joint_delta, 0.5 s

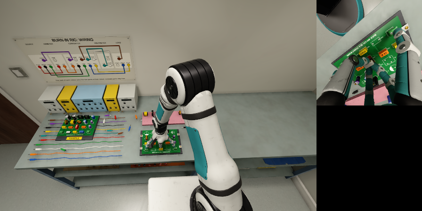R joints -22 38 124 -1 17 23, 439 154 73, 0 -1 -100, 100 0 0, 8, tips 0 -13 146, 89 -29 145, 7 10 146, -7 9 146, -90 -29 145. Torso joints 828. Base. Camera 20 185 921, 66 -3 -75, -4 -100 0

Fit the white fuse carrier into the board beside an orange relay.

R432539490517472552492t500510494i500500500m494492494r506491494l500500500 B500500500
